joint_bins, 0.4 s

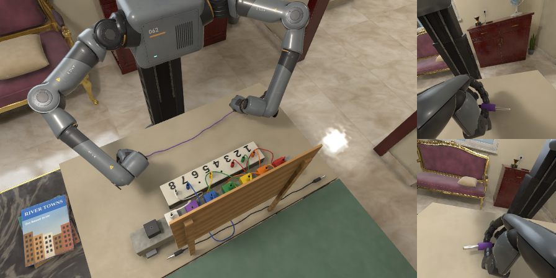R joints 39 72 -64 91 -95 101 51, 359 -365 869, -2 -40 -92, -96 26 -10, 0, tips 14 34 107, 25 55 109, 6 45 63, -14 42 57. L joints 85 60 -123 99 -63 72 64, 332 242 877, -4 37 -93, 94 32 8, 0, tips 14 -33 107, 25 -54 109, 6 -45 63, -14 -42 56. Torso joints 721. Base. Camera 931 -296 1896, -44 26 -86, 47 88 3

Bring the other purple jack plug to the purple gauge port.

129 146 153 128 171 128 125 0 128 129 128 128 127 128 128 128 128 128 128 128 140 174 148 153 153 129 111 0 129 124 126 128 131 126 128 128 128 128 128 128 128 128 128 128
